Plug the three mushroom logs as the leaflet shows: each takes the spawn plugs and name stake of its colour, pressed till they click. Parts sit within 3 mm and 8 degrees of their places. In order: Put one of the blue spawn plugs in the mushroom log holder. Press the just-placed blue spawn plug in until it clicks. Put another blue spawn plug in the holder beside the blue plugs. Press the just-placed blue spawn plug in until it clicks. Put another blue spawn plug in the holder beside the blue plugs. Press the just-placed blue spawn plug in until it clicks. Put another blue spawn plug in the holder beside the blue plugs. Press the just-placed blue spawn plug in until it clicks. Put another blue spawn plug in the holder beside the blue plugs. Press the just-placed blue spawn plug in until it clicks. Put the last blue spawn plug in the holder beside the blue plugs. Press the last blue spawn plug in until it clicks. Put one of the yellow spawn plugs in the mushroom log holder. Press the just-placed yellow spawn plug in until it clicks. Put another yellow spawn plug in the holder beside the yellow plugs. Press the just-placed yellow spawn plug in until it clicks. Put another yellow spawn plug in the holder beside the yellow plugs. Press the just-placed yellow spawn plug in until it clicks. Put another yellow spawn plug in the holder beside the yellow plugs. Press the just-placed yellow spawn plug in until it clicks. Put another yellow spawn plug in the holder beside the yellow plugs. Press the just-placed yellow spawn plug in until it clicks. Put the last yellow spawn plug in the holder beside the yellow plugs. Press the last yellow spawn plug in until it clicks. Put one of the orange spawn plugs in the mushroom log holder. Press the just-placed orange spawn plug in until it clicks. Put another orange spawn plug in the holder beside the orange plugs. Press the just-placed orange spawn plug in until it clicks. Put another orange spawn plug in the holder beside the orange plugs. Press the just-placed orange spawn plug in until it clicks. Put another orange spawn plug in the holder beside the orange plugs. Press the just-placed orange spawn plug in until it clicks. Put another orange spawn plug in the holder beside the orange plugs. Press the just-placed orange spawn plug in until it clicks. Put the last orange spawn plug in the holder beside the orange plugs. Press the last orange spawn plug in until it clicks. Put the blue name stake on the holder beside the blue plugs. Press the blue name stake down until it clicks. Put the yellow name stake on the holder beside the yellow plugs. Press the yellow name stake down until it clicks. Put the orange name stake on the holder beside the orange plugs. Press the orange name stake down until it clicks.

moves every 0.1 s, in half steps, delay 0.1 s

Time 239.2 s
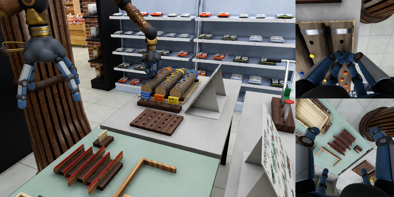C524 R416572425500600500548500588195t500390679i609500679m500609679r391500679e313509424 L502626621500600500405500469001t500510681i510499681m500489680r490499681e454512702

L498490502t500502497i500501496m500501496r500501496
L500466502t500509498i508501498m500493498r491501498
L498446500t500509499i509500499m500492499r491500499
L496452503
L496470503m500496501
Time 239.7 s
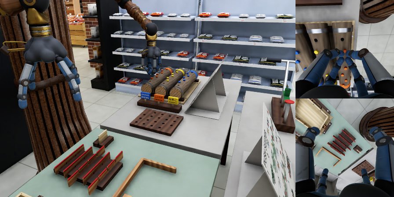C524 R417572425500600500548500587195t500390679i609500679m500609679r391500679e312509424 L502618621500600500405500469017t500519679i518500678m500482678r482500678e453508705

L498486500
hold
hold
hold
hold
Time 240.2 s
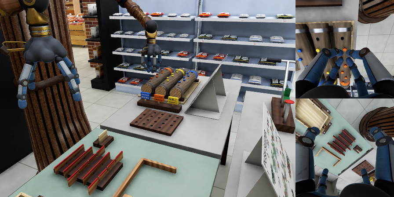C524 R417572425500600500548500587195t500390679i609500679m500609679r391500679e313509424 L502616621500600500405500469020t500520679i520500679m500481679r481500679e454507705

hold
L496498501
L496500499
hold
hold
hold
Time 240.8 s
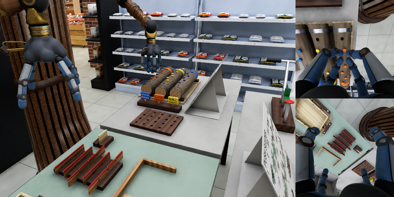C524 R416572425500600500548500587195t500390679i609500679m500609679r391500679e312509424 L501616621500600500405500469020t500520679i520500679m500481679r481500679e454507705

Lt500504502i507500503m500495502r493500503
Lt500526508i538500510m500473508r462500510
Lt500558508i573500506m500442508r427500506
Lt500574500i609500481m500426501r391500481
Lt500562493i589500472m500434493r411500472
Lt500536491
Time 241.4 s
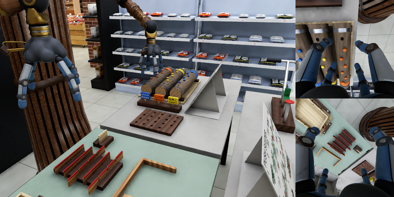C524 R416572425500600500548500587195t500390679i609500679m500609679r391500679e312509424 L501616621500600500405500469123t500574688i588500687m500431688r412500687e454507705

Lt500515495
Li510500492r491500493
Lm500498499r495500496
Lt500499500m500500499r496500497
L497498492t500487500m500506500
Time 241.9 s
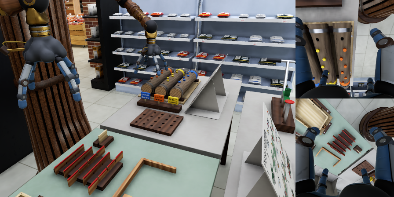C524 R416572425500600500548500587195t500390679i609500679m500609679r391500679e313509424 L502616621500600500405500469195t500610679i645500659m500391679r356500659e454507705

L495500479500502500500t500487500m500511500
L491502467500510500500t500489500m500511500
L490502461500524500500t500494499m500510499e539498480
L490500463500532500500t500495500m500510500
L491500471500536500500t500496500m500511500
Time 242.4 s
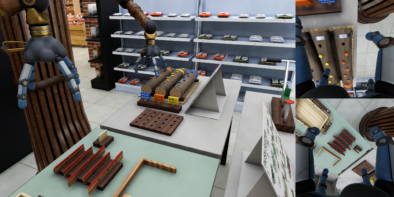C524 R416572425500600500548500588195t500390679i609500679m500609679r391500679e313509424 L500617614500600500402500478172t500595679i646500658m500404679r354500658e458508702

L492500475500536500500t500494500m500512500
L494500477500536500500t500493500m500511500
L494500477500536500500t500492500m500511500
L492500477498536500500t500493500m500512500
L492500477498536500500t500493500m500512500
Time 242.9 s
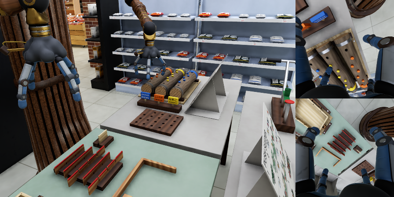C524 R416572425500600500548500587195t500390679i609500679m500609679r391500679e312509424 L499617607500600500401500512146t500586679i646500658m500420679r354500658e469505697

L492500477500538500500t500492500m500512500e543482477
L492502477500538500500t500492500m500512500e544482473
L494502475500536500500t500492500m500512500e540484473
L494500477500536500500t500492500m500512500e538486472
L492500477500536500500t500489500m500512500e538484472
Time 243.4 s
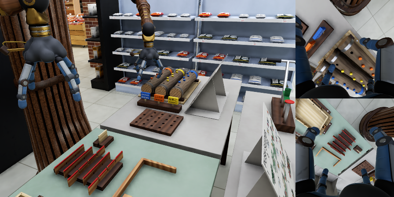C524 R417572425500600500548500588195t500390679i609500679m500609679r391500679e312509424 L497617599500600500413500549113t500572679i646500658m500440679r354500658e482500690

L492500477498536500500t500488500m500513500
L494502477498536500500t500488500m500513500
L494502477500536500500t500488500m500513500
L494500477500536500500t500488500m500513500
L492500477500536500500t500488500m500513500
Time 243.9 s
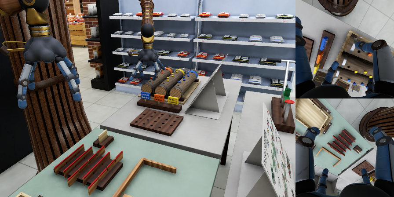C524 R416572425500600500548500587195t500390679i609500679m500609679r391500679e312509424 L496618592500600500435500576076t500554679i646500658m500459679r354500658e492496682

L492502477500536500500t500488500m500513500
L492502477500536500500t500488500m500508500
L494502477500536500500t500487500m500507499e536482460
L495502479500538500500t500487500e536480458
L494502477500538500500t500488500e532484459
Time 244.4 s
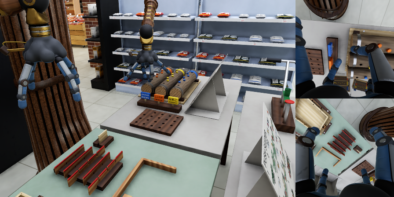C524 R416572425500600500548500588195t500390679i609500679m500609679r391500679e312509424 L495619586500600500462500593045t500537679i646500658m500472679r354500658e499492674

L494504477500536500500t500498498i499500501m500507497r501500501e528486459
L492504477498536500500t500498500i501500500m500501500r499500500e526486459
L492504477498536500500t500497499m500502499r500500501
L493504479500536500500t500491498i496500504m500506497r504500504
L494506475500536500500t500499500i499500500m500498501r501500500e518500459
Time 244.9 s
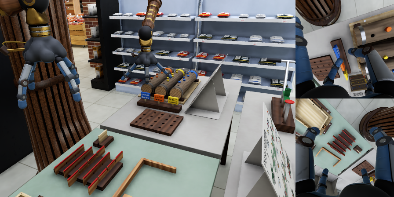C524 R416572425500600500548500587195t500390679i609500679m500609679r391500679e312509424 L493620579500600500501500600029t500526678i646500658m500477678r355500658e508488661

L493510469500534500500t500499500i501500499m500502500r500500499e505520469
L490518465500524500500t500502502i504500496m500495503r497500498e497534470
L488528465500512500500i503500497m500497501
L492532475i504500496
L496526488i505500496
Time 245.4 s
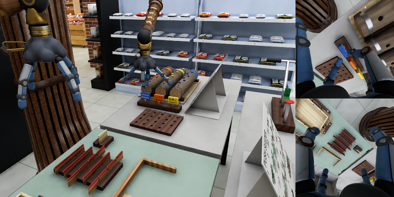C524 R416572425500600500548500587195t500390679i609500679m500609679r391500679e312509424 L492625571500600500523500597028t500524679i643500661m500477679r354500657e508493653

L498514500i505500496
hold
hold
hold
hold
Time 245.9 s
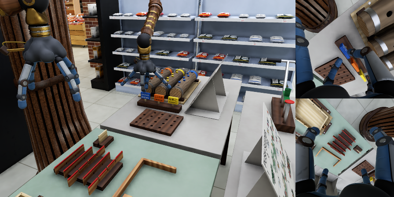C524 R416572425500600500548500587195t500390679i609500679m500609679r391500679e312509424 L491628569500600500523500597030t500524679i645500658m500475679r354500657e508497652

hold
hold
L500500502
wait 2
L500502502
L498514500
L496526501500502500500t500496499i501500499m500502500
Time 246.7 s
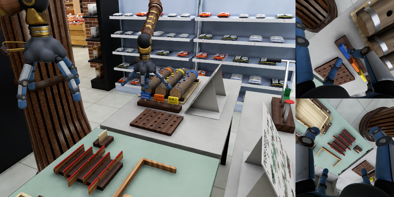C524 R416572425500600500548500587195t500390679i609500679m500609679r391500679e312509424 L492629569500600500523500597030t500524679i645500659m500475679r354500657e508497652

L496530501t500497499m500503499r501500501
L498528502t500492496i498500501m500511495r506500505
L498520502t500498500i502500498m500504500r500500501
L498512502t500497499i502500498m500504498r500500501
L498504502t500492496i501500499m500511494r504500503
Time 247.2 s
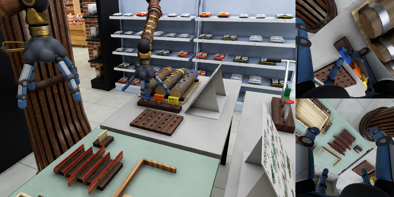C524 R416572425500600500548500587195t500390679i609500679m500609679r391500679e312509424 L491637569500600500524500597017t500519678i642500661m500482677r356500659e506502649

Lt500501501i504500496m500499501r499500499
Lt500498499i502500498m500505499r501500501
Lt500492496i499500500m500512494r500500499
Lt500484490i496500503m500523485r504500503
Li494500504m500520487r508500506
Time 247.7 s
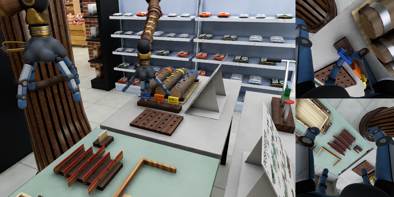C524 R416572425500600500548500587195t500390679i609500679m500609679r391500679e312509424 L491637569500600500524500597007t500514676i636500666m500488674r361500663e506502649

Lt500486492i496500503r508500506
Lt500487492i498500501r508500506
Lr508500505
Li501500499r508500505
L498486502
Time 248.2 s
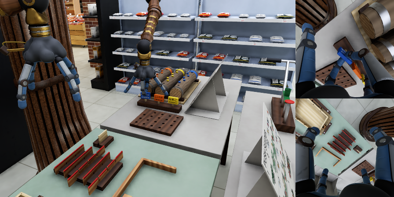C524 R416572425500600500548500587195t500390679i609500679m500609679r391500679e312509424 L491637569500600500524500597006t500514675i626500673m500488674r372500671e506502649

L500470502r505500503
L509454505
L515446508500504500500
L524450512500516500500
L530460513500526500500e515458508
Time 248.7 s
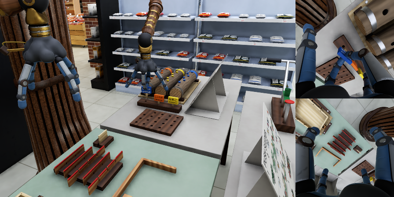C524 R416572425500600500548500587195t500390679i609500679m500609679r391500679e312509424 L494625570500600500529500596006t500514675i625500674m500488674r377500675e509493653

L532468511500532500500e508472513
L528474512500534500500e507472509
L526478512500536500500e505476507
L526478512500536500500e502482512
L526480512500536500500e505478507
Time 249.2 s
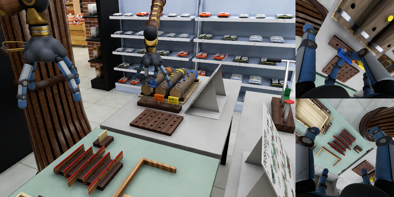C524 R416572425500600500548500588195t500390679i609500679m500609679r391500679e312509424 L503618573500600500558500581006t500514675i625500674m500488674r378500675e510485656

L528480512500536500500e503480508
L528480510500534500500e500486512
L526480510500534500500e505478505
L528480512500536500500e510470496
L530480511500536500500e505478503
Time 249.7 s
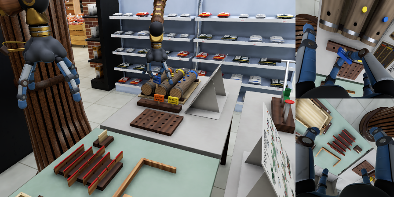C524 R416572425500600500548500587195t500390679i609500679m500609679r391500679e312509424 L510613575500600500580500560006t500514675i625500674m500488674r378500675e511481658

L528482512500536500500e498492512
L528484514500534500500e501484508
L530484513500534500500e506476499
L530484513500536500500e502484502
L530484511500536500500e497496509
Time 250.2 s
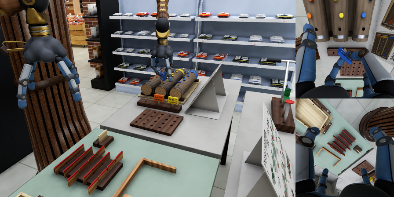C524 R416572425500600500548500587195t500390679i609500679m500609679r391500679e312509424 L519608579500600500597500526006t500514675i625500674m500488674r378500675e512474661

L530486513500536500500e501490504
L530488513500536498500
L530486511500534498500
L530488511500534500500e500492502
L532490513500536500500e494508511
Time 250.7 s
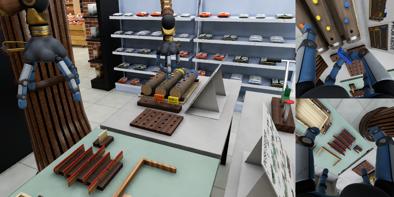C524 R416572425500600500548500587195t500390679i609500679m500609679r391500679e312509424 L527605581500600500600500496006t500514675i625500674m500488674r378500675e512470661

L532492513500536500500e495506509
L533494515500536500500e503494495
L541500518500534500500e505488493
L545508517500530500500
L543522515500518498500e496526499
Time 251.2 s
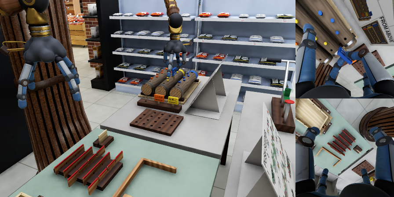C524 R416572425500600500548500587195t500390679i609500679m500609679r391500679e312509424 L537605585500600501593500463006t500514675i625500674m500488674r378500675e512469663

L534532513e487552506
L520528511500502500500e488546504
L507518507e495524497
L498510502e501512492
hold
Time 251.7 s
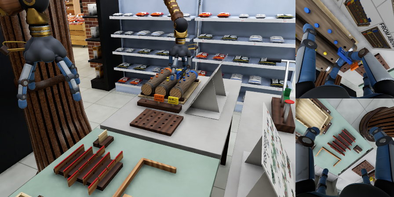C524 R417572425500600500548500587195t500390679i609500679m500609679r391500679e312509424 L544611588499600500590501457006t500514675i625500674m500488674r378500675e510477663

hold
hold
L498510500499498496500
L496520501499496494500
L494522501501496496500
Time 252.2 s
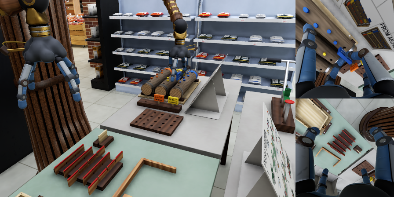C524 R416572425500600500548500587195t500390679i609500679m500609679r391500679e312509424 L544613588501600500591499458006t500514675i625500674m500488674r378500675e510478663

L496518503
L498518502
L500516502
L498514500
L498512500
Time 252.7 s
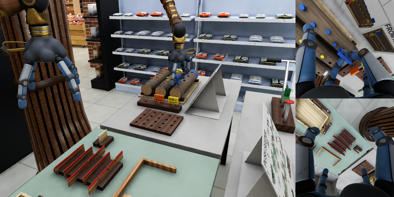C524 R416572425500600500548500587195t500390679i609500679m500609679r391500679e312509424 L544619588502600501591498459006t500514675i625500674m500488674r378500675e509482661

hold
hold
L498504500
hold
L498498502
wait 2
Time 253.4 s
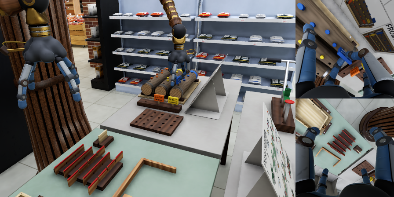C524 R416572425500600500548500588195t500390679i609500679m500609679r391500679e312509424 L544619588503600501591498459006t500514675i625500674m500488674r378500675e509483661

L498500500
hold
Lt500491495i503500498m501513493r501500500
Lt500498499i501500500m500503499r501500500
Lt500501500m500499500r499500500
Lt500501500m500499500r499500500
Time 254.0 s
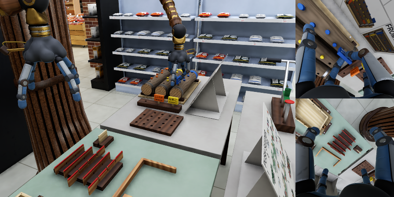C524 R416572425500600500548500587195t500390679i609500679m500609679r391500679e312509424 L544619588503600501591498459008t500515676i625500674m500487675r378500675e509483661

Lt500502499m500498499
Lt500502499m500498499
Lt500503500i501500500m500497500r497500498
hold
Lt500503502i507500495m500497502r491500495
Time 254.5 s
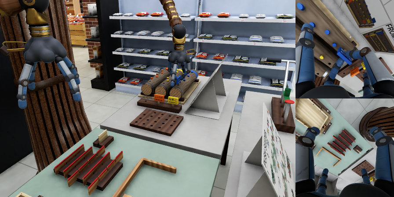C524 R416572425500600500548500587195t500390679i609500679m500609679r391500679e312509424 L544620588503600501591498459015t500518675i626500673m500484675r376500674e509483661

L498498500t500504502i508500495m500495503r487500491
L498494500t500504502i515500489m500494503r488500491
L498484500498502502500t500503502i511500492r490500492
L500474502t500499502i513500489m500501502r488500491
L500468502498502502500t500497501
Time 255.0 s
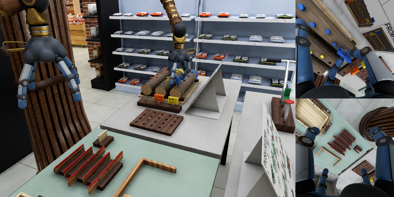C524 R416572425500600500548500587195t500390679i609500679m500609679r391500679e312509424 L544617588502600501591499458025t500523678i639500664m500478678r362500664e509482662

L500470500499502504500t500495500m500504500
L500482502t500494500m500506500
Lt500495500m500506500
Lt500495500m500505500
L498502500t500495500m500506500
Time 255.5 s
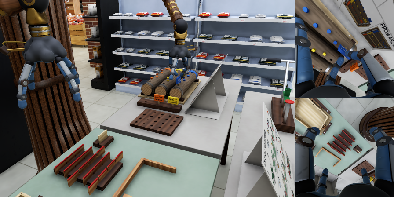C524 R416572425500600500548500587195t500390679i609500679m500609679r391500679e312509424 L544613588500600500590500457011t500515679i642500661m500484679r354500658e509479664

L498504500t500495500m500506500
L498504500t500495500m500506500
L498504500t500494500m500506499
L498508502t500496498m500506497r500500501
L496510503t500491495i501500499m500514492r505500505
